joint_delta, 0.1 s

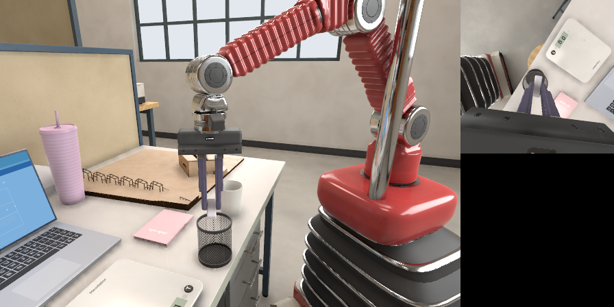R joints -92 36 80 3 63 -68, -20 650 908, -5 2 -100, 35 94 1, 19. Camera -536 839 1207, 86 -39 -32, -42 -91 -1

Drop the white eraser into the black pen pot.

R501509527501465497481
